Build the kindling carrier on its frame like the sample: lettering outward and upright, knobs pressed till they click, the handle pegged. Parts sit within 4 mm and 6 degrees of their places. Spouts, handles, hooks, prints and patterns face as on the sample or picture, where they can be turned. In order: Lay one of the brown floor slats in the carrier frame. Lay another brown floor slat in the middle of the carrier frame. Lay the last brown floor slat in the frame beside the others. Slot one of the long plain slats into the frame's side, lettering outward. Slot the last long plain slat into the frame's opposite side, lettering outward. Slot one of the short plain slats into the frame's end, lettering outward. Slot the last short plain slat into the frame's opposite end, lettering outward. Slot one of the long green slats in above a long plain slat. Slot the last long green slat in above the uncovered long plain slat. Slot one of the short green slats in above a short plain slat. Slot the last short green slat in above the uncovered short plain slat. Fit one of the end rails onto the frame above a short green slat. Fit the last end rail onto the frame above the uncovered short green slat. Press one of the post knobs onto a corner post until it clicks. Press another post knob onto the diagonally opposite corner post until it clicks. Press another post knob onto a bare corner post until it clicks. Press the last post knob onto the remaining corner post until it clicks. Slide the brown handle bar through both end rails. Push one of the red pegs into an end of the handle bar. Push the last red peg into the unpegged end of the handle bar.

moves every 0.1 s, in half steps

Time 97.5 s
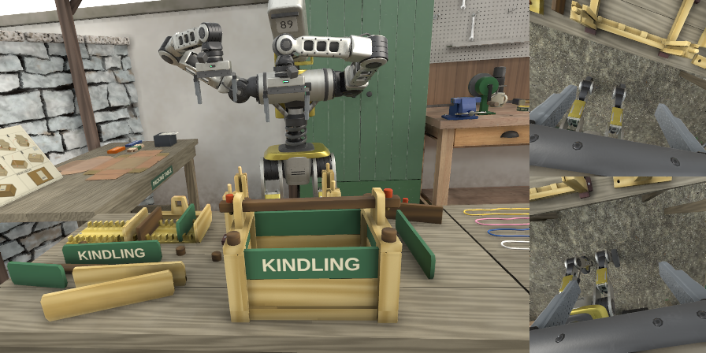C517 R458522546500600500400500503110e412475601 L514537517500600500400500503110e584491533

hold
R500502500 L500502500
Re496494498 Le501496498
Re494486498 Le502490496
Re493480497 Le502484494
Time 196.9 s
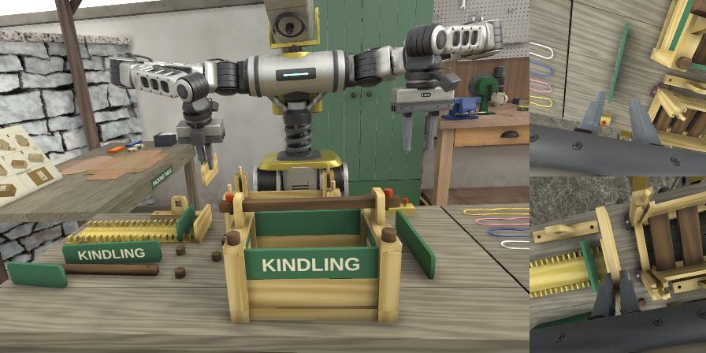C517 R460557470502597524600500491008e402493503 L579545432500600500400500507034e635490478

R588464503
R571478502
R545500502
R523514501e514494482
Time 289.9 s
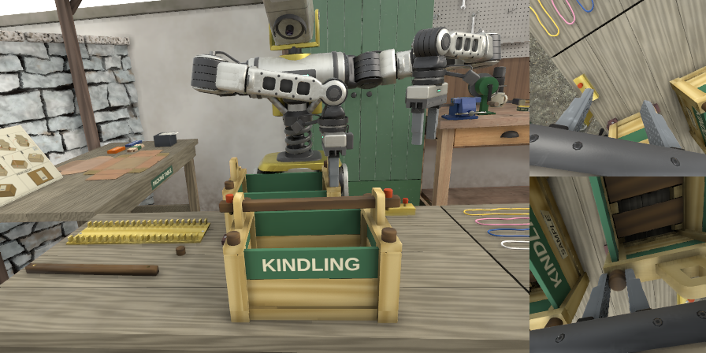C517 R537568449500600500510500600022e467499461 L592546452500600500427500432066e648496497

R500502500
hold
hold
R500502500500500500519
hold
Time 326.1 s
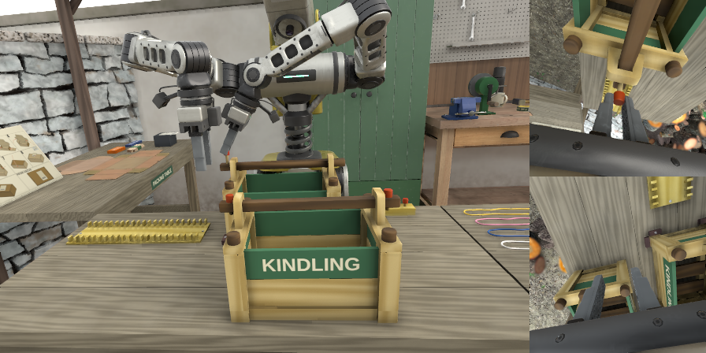C517 R464546425500600500510500600038e421482482 L468550476452588505491500400014e559472461

hold
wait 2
L500512500
L500522500
L502526501
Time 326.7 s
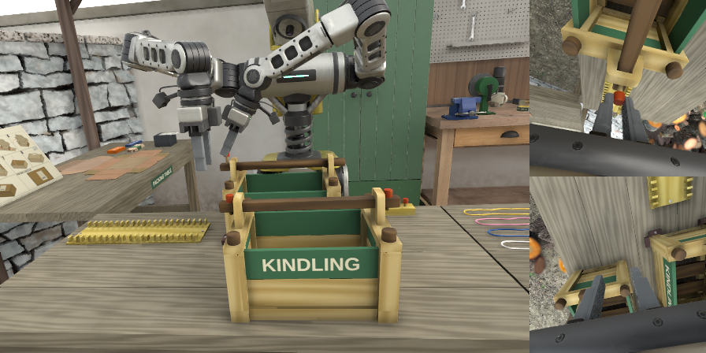C517 R464546425500600500510500600038e421482482 L468551476452588504491500400014e559472461

L502530501
L502530501
L500528500
L500522500
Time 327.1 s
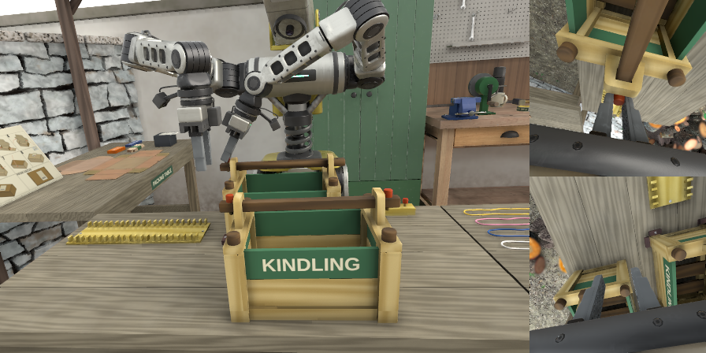C517 R464546425500600500510500600038e421482482 L468555476452587505491500400014e557474461

L502514501
L502506501
L502500501
hold
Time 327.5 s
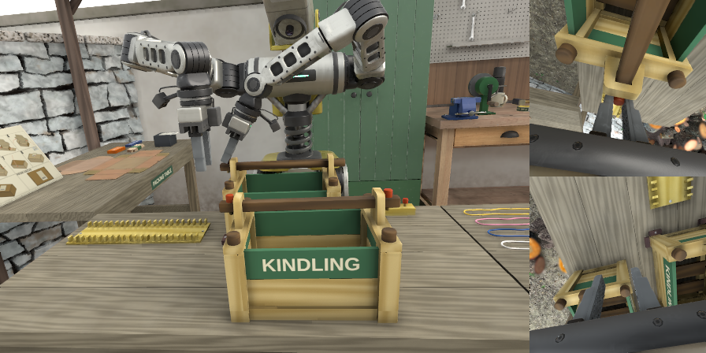C517 R464546425500600500510500600038e421482482 L468556476452588505491500400014e557474461

hold
hold
L500500500500500500510
hold
hold
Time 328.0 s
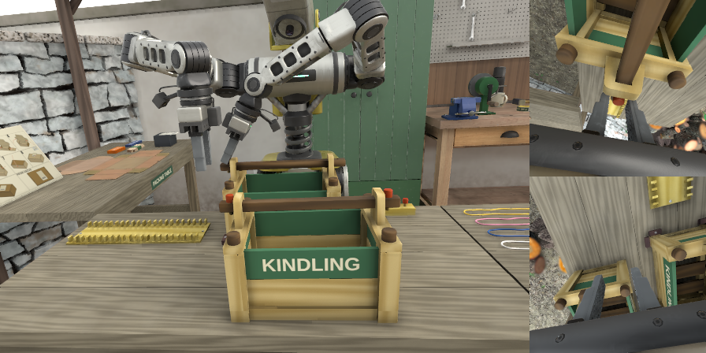C517 R464546425500600500510500600038e421482482 L468556476452588505491500400024e557474461

hold
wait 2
L500484500
L504468502500502500500
L525464502499508497500
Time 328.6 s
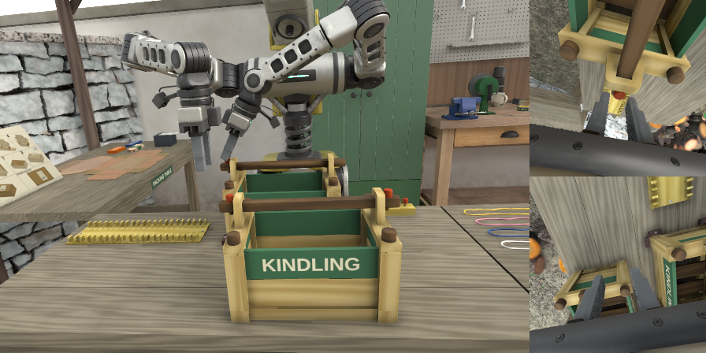C517 R464546425500600500510500600038e421482482 L469552476452588505490500400024e559473461

L553470503496518494516
L585480504495528491500
L611490506495538491500
L625498508495542491500e607510489
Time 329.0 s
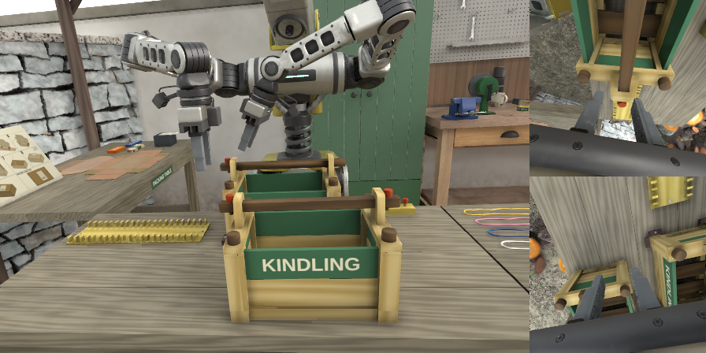C517 R464546425500600500510500600038e421482482 L485548477458590510471498404040e575472458

L628502507496544489500e608514496
L628504507498544490500e610524503
L629504507499546491500e615532512
L631504508501546494500e616532524
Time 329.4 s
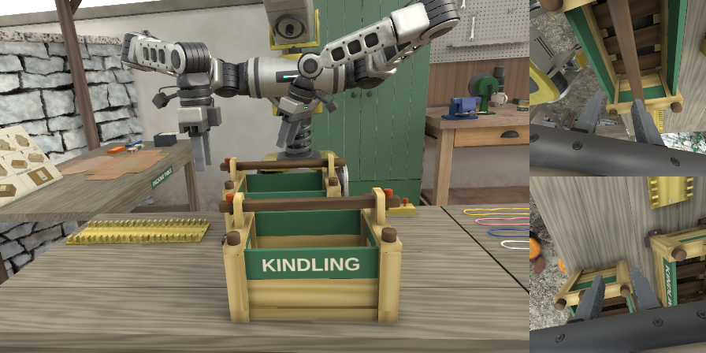C517 R464546425500600500510500600038e421482482 L513548478469593520442498419040e599477459

L629504507501546494500e612532533
L629506507502546494500e606534543
L629506507504546495500e601534554
L630504506504546495500e597534563
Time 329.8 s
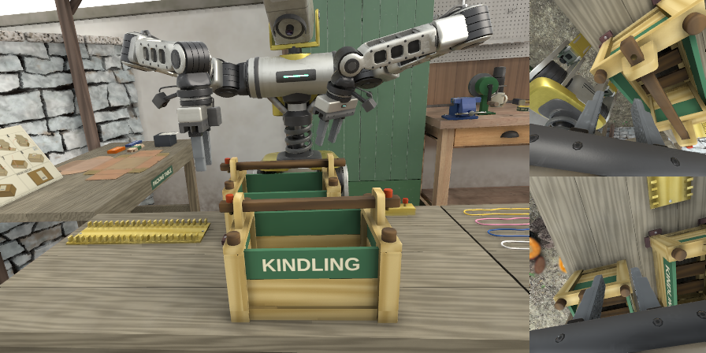C517 R464546425500600500510500600038e421482482 L541549480479593529418500443040e623484469

L630502506505546498500e589538571
L629504507507546499500e581538576
L629510507509544499500e568538579
L626524506511542500500e558538579
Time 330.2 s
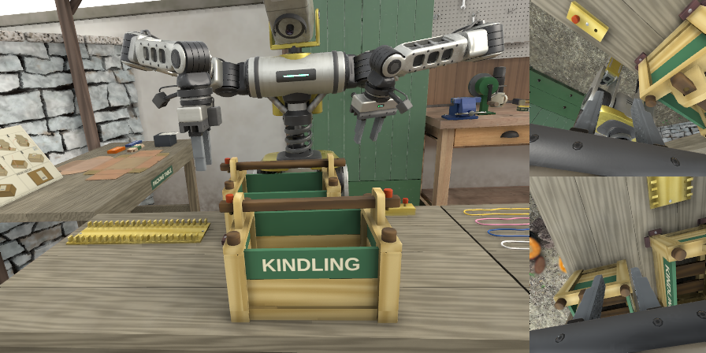C517 R464546425500600500510500600038e421482482 L568550482491592538404502473040e641492485

L618542505510540502500
L602566505510536502500
L585588504508530501500
L563604501506520501500
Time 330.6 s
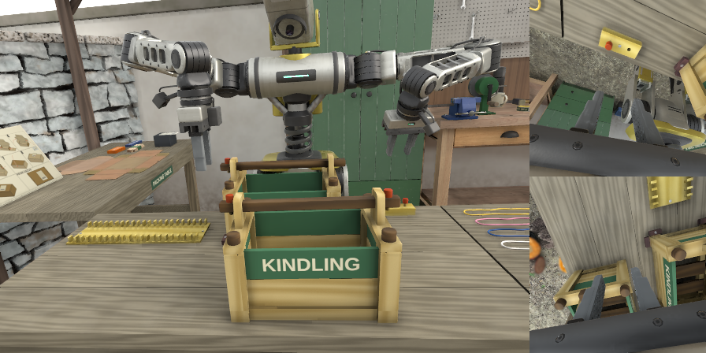C517 R464546425500600500510500600038e421482482 L590563483499589546400500499040e648501498

L541610500503514499500
L523602501501508498500
L511584500501504498500e488512471
L504560500e489508476
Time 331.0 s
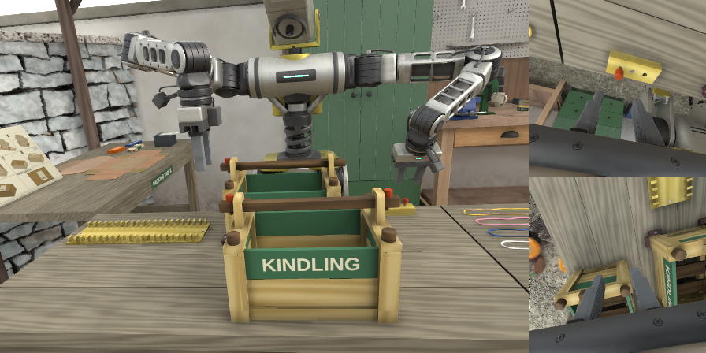C517 R464546425500600500510500600038e421482482 L596584483503588548400500506040e647505495

L501540498e496510489
L500520500e499510497
Le500502500
hold
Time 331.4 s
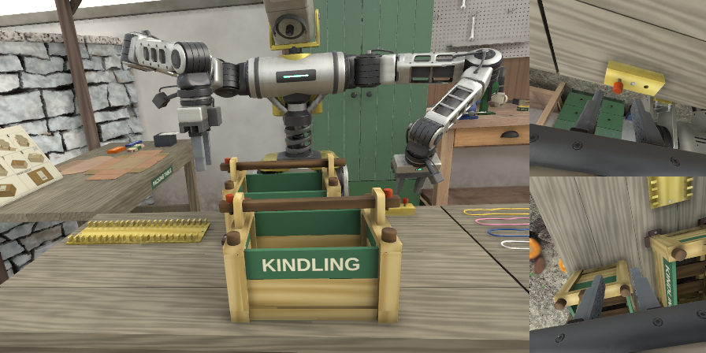C517 R464546425500600500510500600038e421482482 L596589483503588548400500506040e646507493

hold
L501518507
L504532517
L503534519
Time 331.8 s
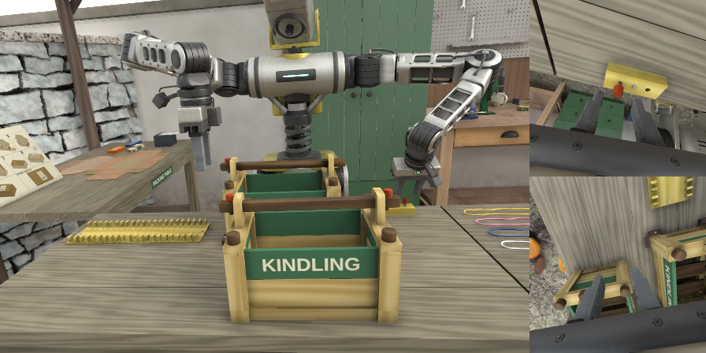C517 R464546425500600500510500600038e421482482 L597593485503588548400500506040e646508493

L503528514e500518504
L501518509e504510506
L500508504
hold
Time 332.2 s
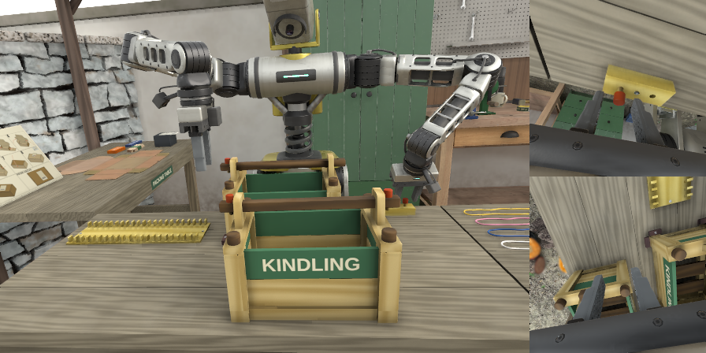C517 R464546425500600500510500600038e421482482 L597597487503588548400500506040e646510494

hold
L500500500499500502460
hold
L500500500500500500500
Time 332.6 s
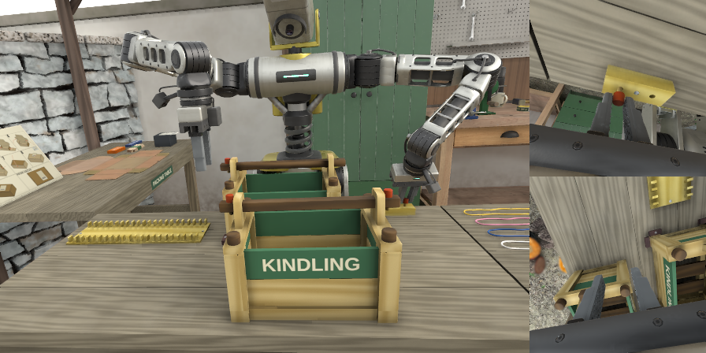C517 R464546425500600500510500600038e421482482 L597597487502588548400500506014e646510494

hold
hold
hold
L500478500
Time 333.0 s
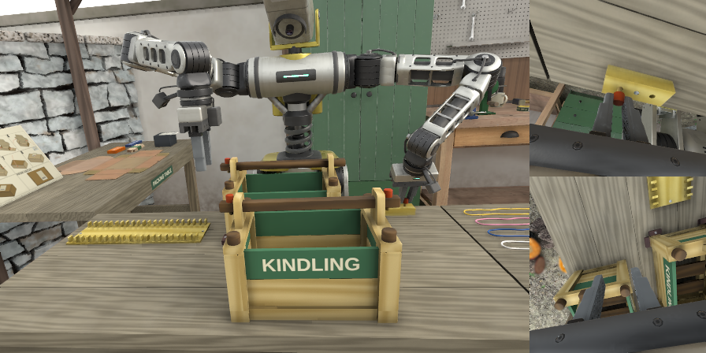C517 R464546425500600500510500600038e421482482 L597597487503588548400500506014e646510494

L497452501
L492422499497506501500
L483402495497516503500
L464396487491532505500
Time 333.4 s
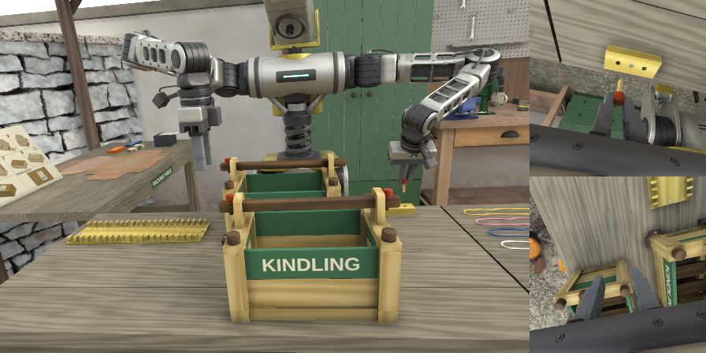C517 R464546425500600500510500600038e421482482 L594579486505589545401499514014e648506498

L447400482489548506500
L435414479489558506500
L430426476489562504500e444460407
L428438476490562502500e431454403
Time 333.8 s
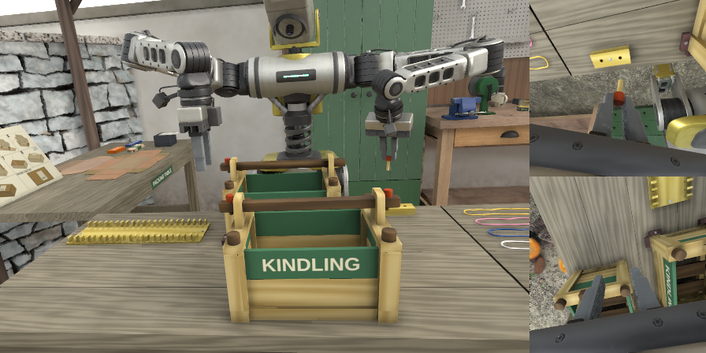C517 R464546425500600500510500600038e421482482 L580561481518593531416498554014e641500484

L428444476493564501500e419452409
L430450476496564500500
L430452476497562497500
L430454476499562493500
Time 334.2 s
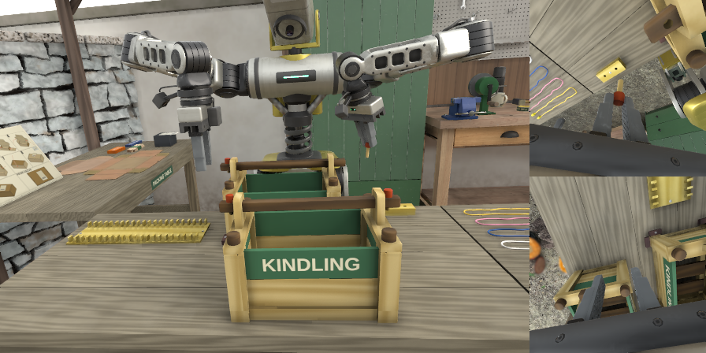C517 R464546425500600500510500600038e421482482 L565550476531594517450502586014e622491466

L428456476499562491500
L430462476502562490500
L433470478503560488500e394460472
L441486479504552486500e404456485
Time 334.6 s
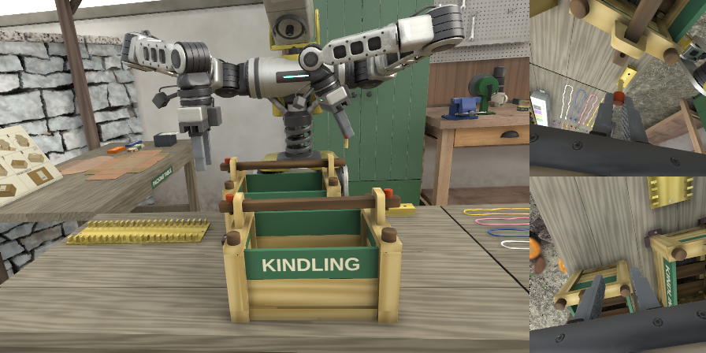C517 R464545425500600500510500600038e421482482 L550542471543590501493502600014e599483457

L453502482505540489500e423476491
L472518490503524493500
L487526494502512496500
L496520498
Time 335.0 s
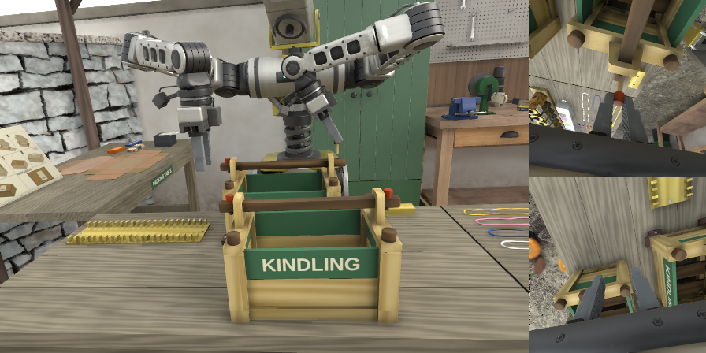C517 R464546425500600500510500600038e421482482 L545546469548588496509500600014e587482455

hold
hold
hold
L501502498
L502506496
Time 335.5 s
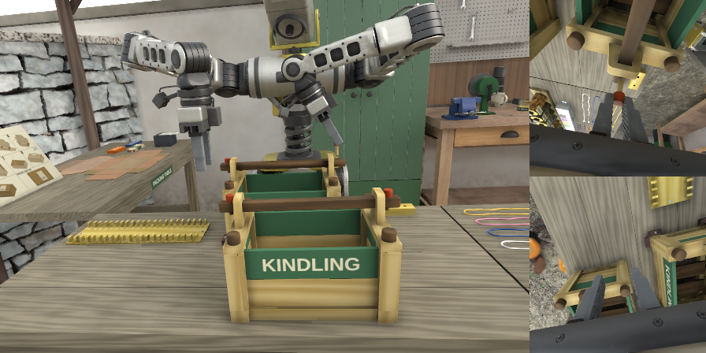C517 R464546425500600500510500600038e421482482 L545547469548588495509500600014e587482455

L501508498
L500506500
L498508499
L498508499
